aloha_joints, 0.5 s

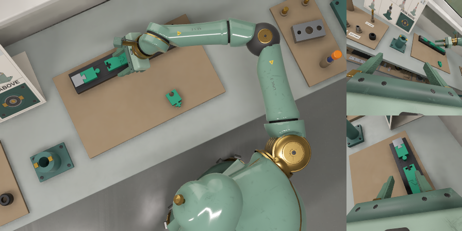R joints 114 37 -97 88 -90 55 -31, 667 -82 84, 30 58 -76, 89 -46 0, 56. L joints -3 55 82 144 -110 113 -10, 366 378 232, 76 -34 -55, -22 -94 27, 110. Torso joints 153. Base. Camera 308 -3 1363, 9 -7 -99, -68 -73 -1
[-0.044, 0.967, 1.433, 2.506, -1.919, 1.970, -0.177, 1.00, 1.982, 0.640, -1.693, 1.528, -1.562, 0.959, -0.545, 0.51, 0.153, 0.000, 0.000, 0.000]

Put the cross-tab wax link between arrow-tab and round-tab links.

[-0.045, 0.967, 1.433, 2.506, -1.919, 1.970, -0.178, 1.00, 2.154, 0.729, -1.848, 1.909, -1.994, 0.995, 0.284, 0.51, 0.153, 0.000, 0.000, 0.000]
